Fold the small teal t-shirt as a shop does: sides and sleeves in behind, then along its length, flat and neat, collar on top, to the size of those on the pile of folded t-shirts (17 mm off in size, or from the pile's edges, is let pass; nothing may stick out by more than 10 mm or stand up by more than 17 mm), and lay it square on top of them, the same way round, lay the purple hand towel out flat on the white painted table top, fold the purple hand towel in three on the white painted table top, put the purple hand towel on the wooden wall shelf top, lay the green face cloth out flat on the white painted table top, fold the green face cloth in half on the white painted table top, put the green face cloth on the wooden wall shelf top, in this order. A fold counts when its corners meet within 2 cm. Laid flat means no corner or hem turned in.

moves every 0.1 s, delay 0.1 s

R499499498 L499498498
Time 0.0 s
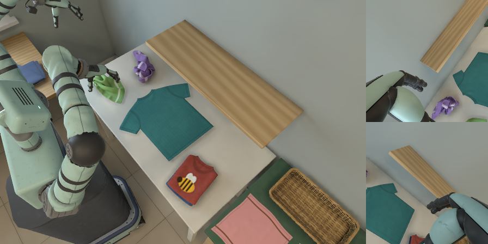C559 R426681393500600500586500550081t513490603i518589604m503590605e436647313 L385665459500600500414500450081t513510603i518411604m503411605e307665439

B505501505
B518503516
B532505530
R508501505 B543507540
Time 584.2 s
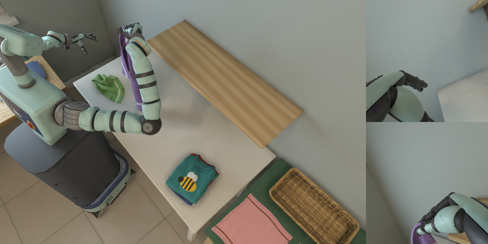C559 R439678464427540555559495581000t512535606i516544606m503543607e465719373 L361768537554584501444537426081t513510603i518413605m504410605e256764503

hold
hold
B497495495
B492483485
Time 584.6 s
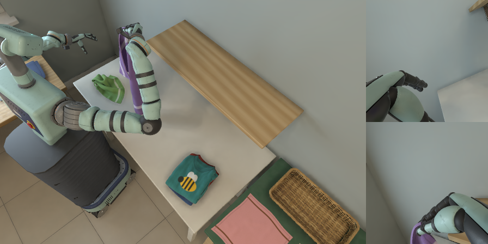C559 R439678463427541556559495581000t512535606i516544606m503543607e465719371 L362768537554584501443537426081t513510603i518413605m504410605e257764503

B486470474
B480460465
B476453458
B474450455
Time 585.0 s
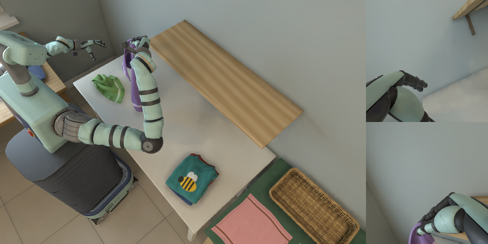C559 R453678434433540563567495574000t512535606i516544606m503543607e469719341 L384768516554584495436537433081t513510603i518413605m504410605e275764494

B475452456
B478457461
B483466470
B489478481
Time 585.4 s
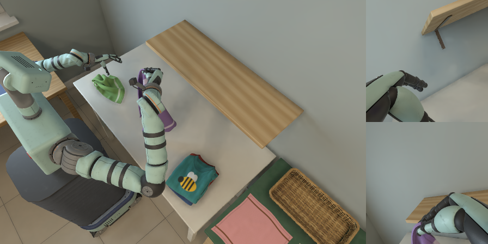C559 R465678400441540570575495566000t512535606i516544606m503543607e470719308 L405767489553584490429537441081t513510603i518413605m504410605e294764481

hold
hold
B500500500
hold
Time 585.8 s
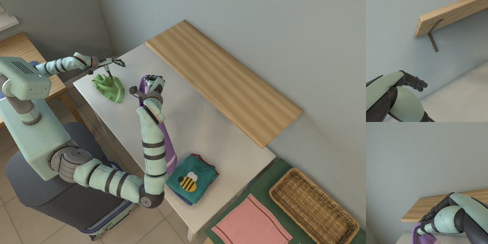C559 R465678399442541571576495565000t512535606i516544606m503543607e469719304 L407769488553584488428537441081t513510603i518413605m504410605e297764479

hold
hold
hold
hold
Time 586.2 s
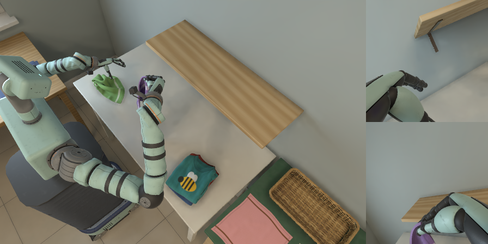C559 R465678396442540571576495565000t512535606i516544606m503543607e469719303 L408768486553584489428537442081t513510603i518413605m504410605e297764479

hold
L500498496497501499500t500495501i500504500m500504500
L502496489494503499500t500489501i500509500m500510500
L504495484491505498500t500487501i500511500m500512500
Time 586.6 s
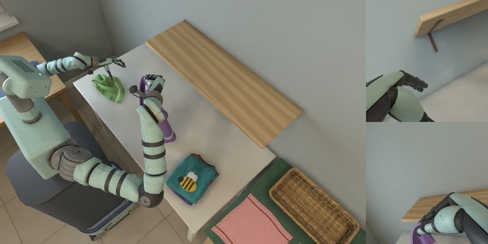C559 R465678397442540571576495565000t512535606i516544606m503543607e469719303 L408768485553583483427535442078t513506604i517417606m504414605e297764480

L506495481488507497500t500489500m500512500
L507495479486508497500t500491500i500507499m500511500
L507495478486508497500t500498500m500505500
L506495477486508497500i500501500m500501500
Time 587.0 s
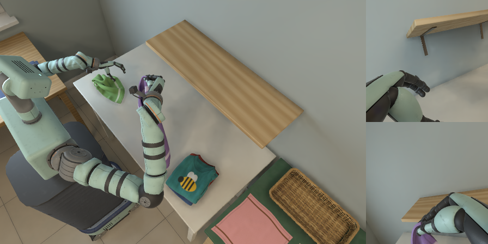C559 R465678397442540571576495565000t512535606i516544606m503543607e469719303 L412766475554575462422527444054t513494605i517428605m504428605e299763481

L506495477486508497500t500495500i500503500m500501500
L507495477485508497500t500499500i500501500m500502500
L507495477485508497500t500498500i500503500m500502500
L507496478486507497500t500492499i500506500m500504499
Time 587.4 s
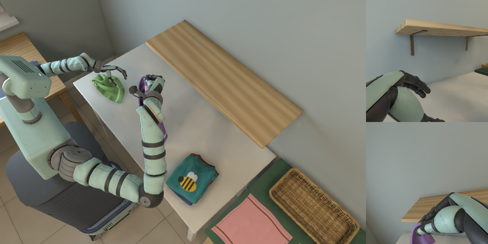C559 R465678397442540571576495565000t512535606i516544606m503543607e469719303 L415764464551562440416519448051t513492605i517430605m504429605e303765481

L506496479488507497500t500500499i501500500m500501500
L505496483490506497500t500501500i500498500
L503497488492504498500
L501498493496502499500m500499500
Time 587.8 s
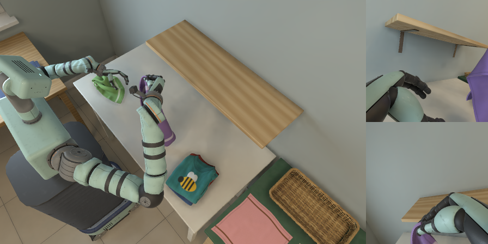C559 R465678397442540571576495565000t512535606i516544606m503543607e469719303 L418762456547550427413514453049t513491604i518430605m504430605e306767480

hold
hold
hold
hold
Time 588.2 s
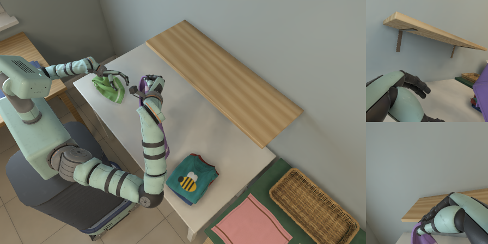C559 R465678397442540571576495565000t512535606i516544606m503543607e469719303 L418762456547549426413514454050t513492605i517430605m504429605e306768479

L499498500
hold
hold
hold
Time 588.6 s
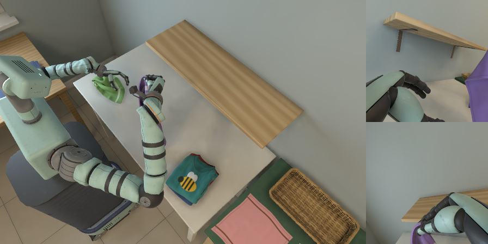C559 R465678397442540571576495565000t512535606i516544606m503543607e469719303 L418762456547549426413514454050t513492605i517430605m504429605e306768480

hold
hold
hold
hold
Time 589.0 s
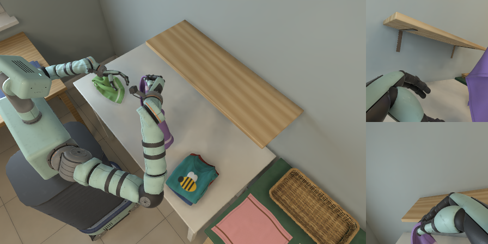C559 R465678397442540571576495565000t512535606i516544606m503543607e469719303 L418762456547549426413514454050t513492605i517430605m504429605e306768480

hold
hold
hold
hold
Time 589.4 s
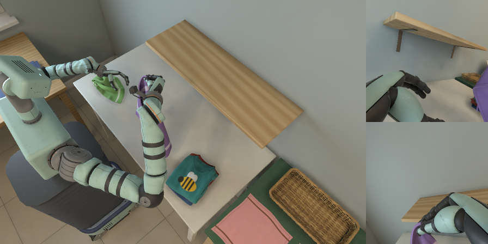C559 R465678397442540571576495565000t512535606i516544606m503543607e469719303 L418762456547549426413514454050t513492605i517430605m504429605e306768480

hold
hold
hold
hold
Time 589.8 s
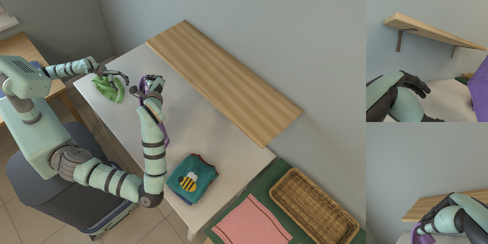C559 R465678397442540571576495565000t512535606i516544606m503543607e469719303 L418762456547549426413514454050t513492605i517430605m504429605e306768480

hold
hold
hold
hold
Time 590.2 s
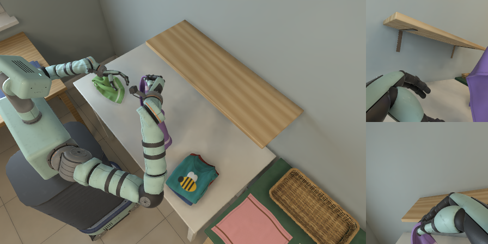C559 R465678397442540571576495565000t512535606i516544606m503543607e469719303 L418762456547549426413514454050t513492605i517430605m504429605e306768480

hold
hold
hold
hold
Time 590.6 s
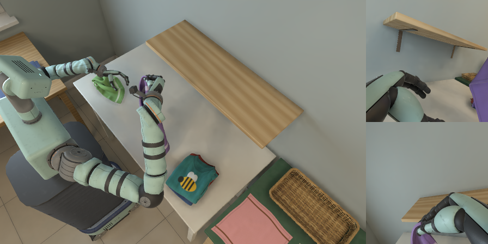C559 R465678397442540571576495565000t512535606i516544606m503543607e469719303 L418762456547549426413514454050t513492605i517430605m504429605e306768480

hold
hold
hold
hold
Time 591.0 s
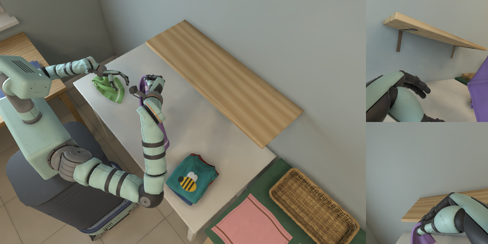C559 R465678397442540571576495565000t512535606i516544606m503543607e469719303 L418762456547549426413514454050t513492605i517430605m504429605e306768480

hold
hold
hold
hold
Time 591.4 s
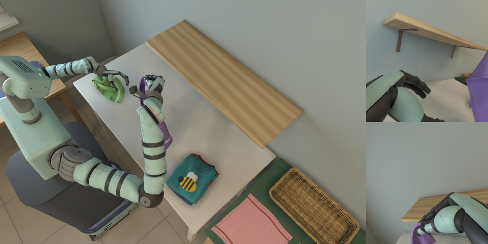C559 R465678397442540571576495565000t512535606i516544606m503543607e469719303 L418762456547549426413514454050t513492605i517430605m504429605e306768480

hold
hold
hold
hold
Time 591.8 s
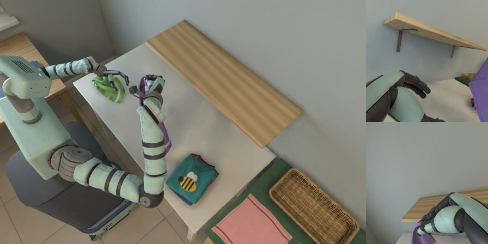C559 R465678397442540571576495565000t512535606i516544606m503543607e469719303 L418762456547549426413514454050t513492605i517430605m504429605e306768480

hold
hold
hold
hold
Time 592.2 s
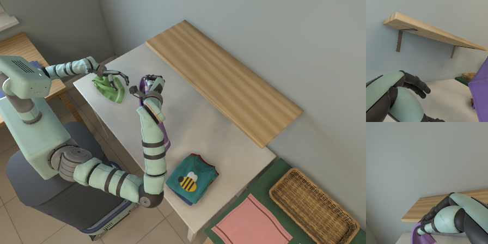C559 R465678397442540571576495565000t512535606i516544606m503543607e469719303 L418762456547549426413514454050t513492605i517430605m504429605e306768480

hold
hold
hold
hold
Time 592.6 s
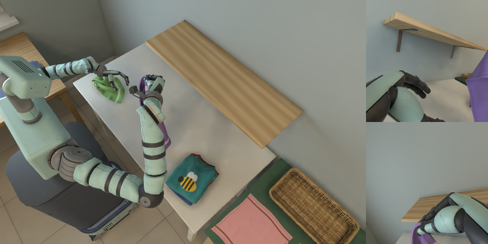C559 R465678397442540571576495565000t512535606i516544606m503543607e469719303 L418762456547549426413514454050t513492605i517430605m504429605e306768480

hold
hold
hold
hold
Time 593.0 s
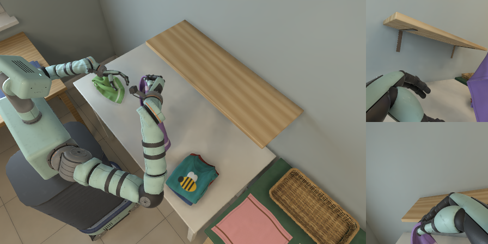C559 R465678397442540571576495565000t512535606i516544606m503543607e469719303 L418762456547549426413514454050t513492605i517430605m504429605e306768480

hold
hold
hold
hold
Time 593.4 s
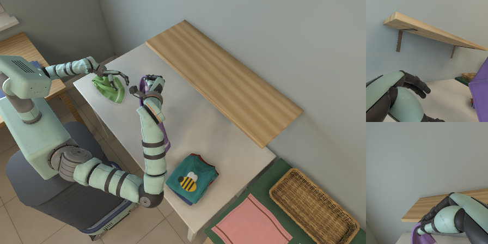C559 R465678397442540571576495565000t512535606i516544606m503543607e469719303 L418762456547549426413514454050t513492605i517430605m504429605e306768480

hold
hold
hold
hold
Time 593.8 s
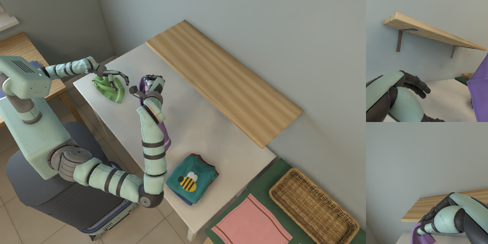C559 R465678397442540571576495565000t512535606i516544606m503543607e469719303 L418762456547549426413514454050t513492605i517430605m504429605e306768480

hold
hold
hold
R499499500500501500500 L499499499
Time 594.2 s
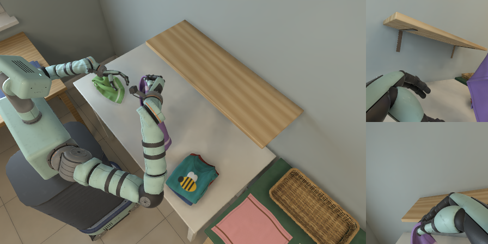C559 R465678397442540571576495565000t512535606i516544606m503543607e469719303 L418762456547549426413514454050t513492605i517430605m504429605e306768480

R500499501 L499498498
R501499501500502500500 L498498497499500500500
R501499502500503499500 L498497496499499499500
R502500503499504499500 L499497495499499499500
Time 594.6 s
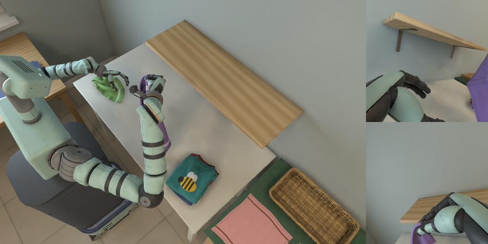C559 R466679398445541573578495562000t512535606i516544606m503543607e469719303 L418762455548548426413514453050t513492605i517430605m504429605e306768479

R502500504499504500500 L499497495499499499500
R503501504499505500500 L499497494499499499500
R504501505499506499500 L498496493498498499500
R505501505499507499500 L498495492498498499500
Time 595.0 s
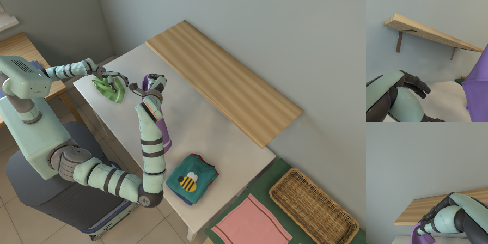C559 R468680401450542576582495557000t512535606i516544606m503543607e469717303 L418761452550546426414514451050t513492605i517430605m504429605e306770478

R505501506499507499500 L499495491498499499500
R506502507499507499500 L498496490498499499500
R506502508499508499500 L498496490498498498500
R505501508499508499500 L499495490498498498500
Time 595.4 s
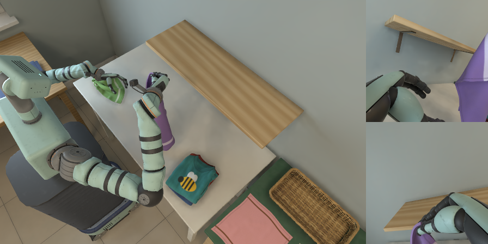C559 R472681404460544580588495547000t512535605i516544606m503543608e469714304 L417760448552543426416514448050t513492605i517430605m504429605e306773475

R505501507499508499500 L499495492498498499500
R505501506500507500500 L498495492498498499500
R504500505500506500500 L498496493498498499500
R503501504499506499500 L498497493498499499500
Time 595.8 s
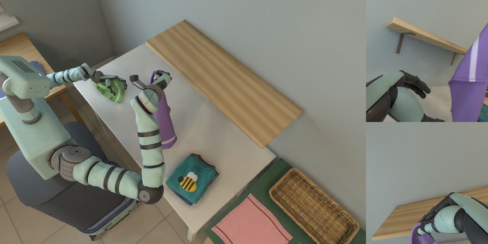C559 R475682407468545583592495538000t512535605i516544606m503543608e470712305 L417758445555540427418514445050t513492605i517430605m504429605e307776472

R503500504499505499500 L499497494499499499500
R502500503499504499500 L499497495499499499500
R501500503 L499497496
R501499502500502500500 L499497497
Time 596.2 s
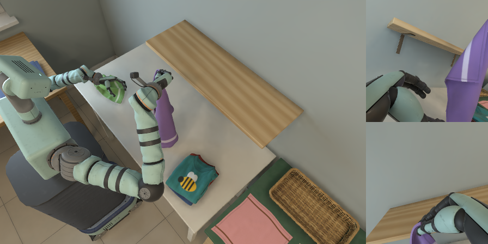C559 R476683409474547584594495532000t512535605i516544606m503543608e470711307 L417757443557538427418514444050t513492605i517430605m504429605e308778470

R500499501500502500500 L499498498
R499499500
L498499499
hold
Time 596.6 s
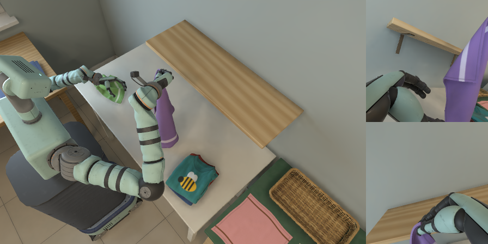C559 R477683409475547585595495531000t512535605i516544606m503543608e470711307 L417757442557538427418514444050t513492605i517430605m504429605e308778470

hold
hold
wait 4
L499498499499499499500
R498498500500501500500 L499497498499498499500
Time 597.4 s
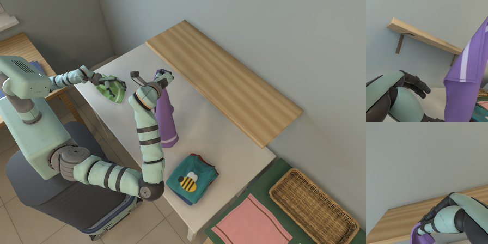C559 R477683409475547585595495531000t512535605i516544606m503543608e470711307 L417757442557537427419514443050t513492605i517430605m504429605e308778470

R498498501 L500497497499497500500
R497498502500501500500 L501497497499497500500
R497498502500502500500 L501497496498496499500
R496498503500502500500 L501496494498494499500
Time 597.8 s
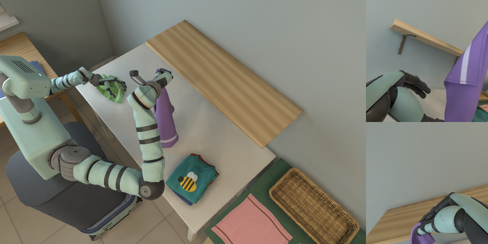C559 R476683410477547585596495529000t512535605i516544606m503543608e470710308 L418756441561535429422513439050t513492605i517430605m504429605e309782466

R495498504500503500500 L501495493497492498500
R495498504499503500500 L501495492497491498500
R495499505499503500500 L502494491497490498500
R495498506500504499500 L503493490496489498500
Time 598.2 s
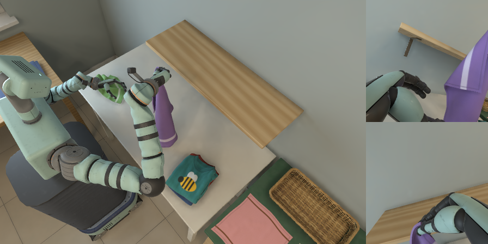C559 R475683413481548586597495525000t512535605i516544606m503543608e471708311 L419754438571530437431512429050t513492605i517430605m504429605e313789455

R494498507500505499500 L504493489495488498500
R493498508499505500500 L504492488495487497500
R493498508499505500500 L504492487495486497500
R493498508499505500500 L503492487495486497500e518510441
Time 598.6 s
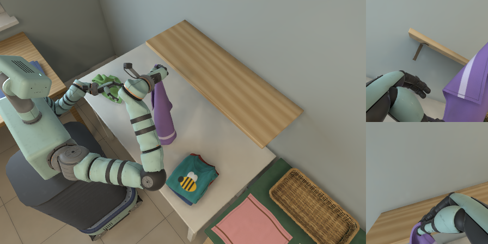C559 R473683416487549586598495517000t512535605i516544606m503543608e472706315 L422751434583523450447508416050t513492605i517430605m504429605e321797434

R494498507500504500500 L503492488495487498500e516505442
R494498506500504500500 L503492490495488498500e513500458
R494498506499504500500 L503493491496490498500e508498477
R494498506499503500500 L502495492497491498500e506499487
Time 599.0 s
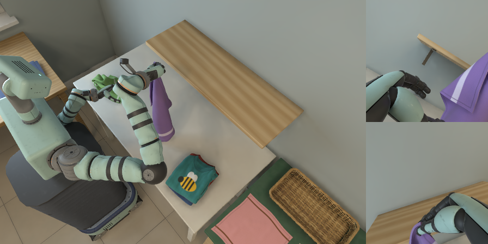C559 R471683419493549587599495511000t512535605i516544606m503543608e472703320 L424748429592517464463504407050t513492605i517430605m504429605e326798415

R495498506500503499500 L502495494497492498500e506499490
R496499504 L501495494497494499500e506498491
R497498503500502500500 L500496495498495499500e504498494
R497498502 L500497496499496499500e503499498
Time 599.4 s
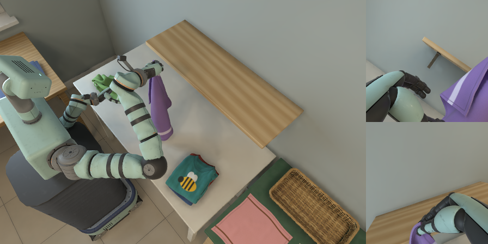C559 R470683421496550587600495508000t512535605i516544606m503543608e472702323 L426747427595514474473500404050t513492605i517430605m504429605e328797411

L500497497e503500502
R497498501500501500500 L499498499499499500500e503500505
L499499500
hold
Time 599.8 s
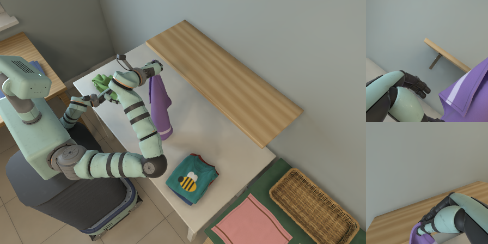C559 R470683422497550587600495506000t512535605i516544606m503543608e472701324 L426746427596514476476499403050t513492605i517430605m504429605e329797412

hold
hold
hold
hold
R498498501 L497499501
